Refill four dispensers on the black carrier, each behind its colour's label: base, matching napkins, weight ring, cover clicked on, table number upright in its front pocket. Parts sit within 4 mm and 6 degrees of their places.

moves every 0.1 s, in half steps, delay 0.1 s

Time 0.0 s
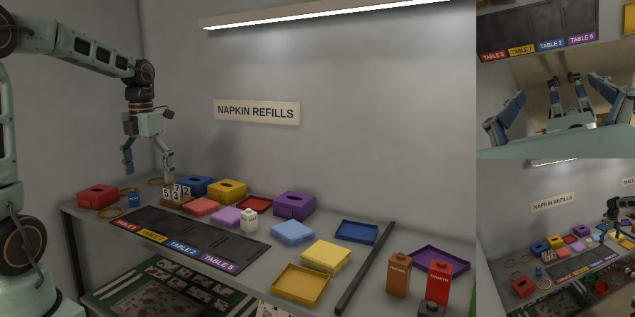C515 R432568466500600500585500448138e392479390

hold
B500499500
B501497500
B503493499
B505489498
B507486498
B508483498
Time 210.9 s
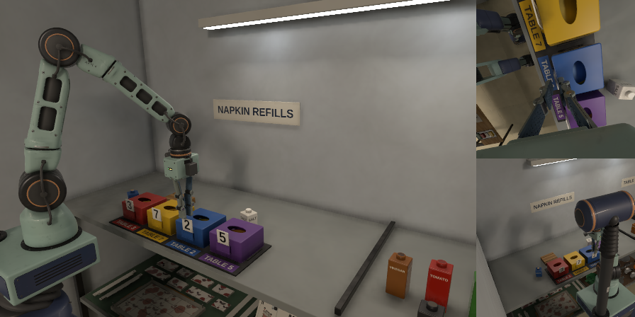C515 R450604493500600500559500581016e385482466

R495418491500500500540
R495442494499500501540
R496468496500500503534
R499486499
hold
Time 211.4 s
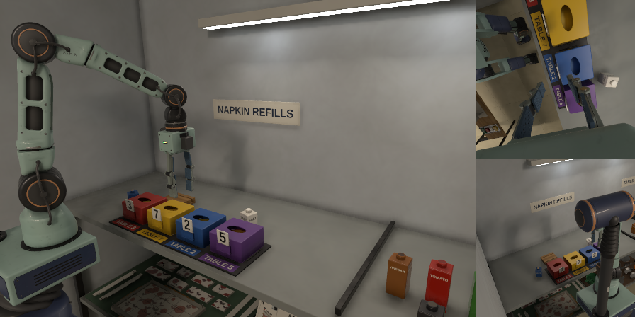C515 R449585492500600500558500581064e375480460

R500500500
hold
hold
hold
hold
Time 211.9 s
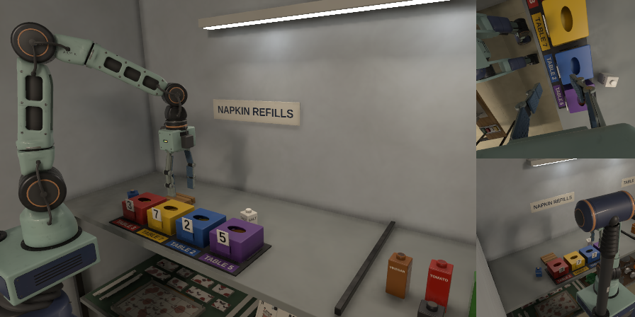C515 R449585492499600501559500581070e375480460

hold
hold
hold
hold
hold
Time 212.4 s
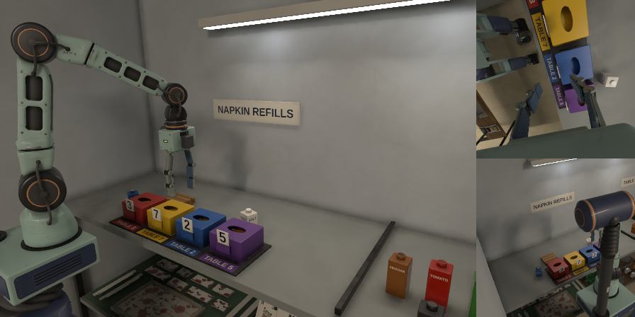C515 R449585492499600500559500581070e375480460

done
